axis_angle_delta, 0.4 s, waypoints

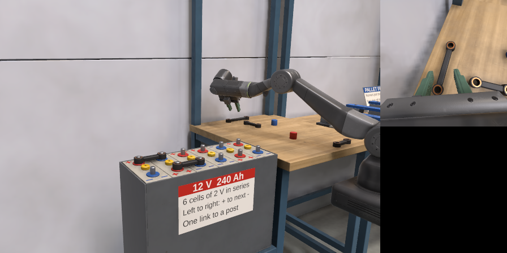R 848 40 926, 22 -56 -80, -93 -37 0, 42. Base. Camera -478 1168 1236, 82 -52 -23, -53 -85 0

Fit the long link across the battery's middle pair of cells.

position: 1.1 -3.5 -5.0; rotation: -0.32 -0.14 0.94 0.1
base: 0.0 0.0 0.0
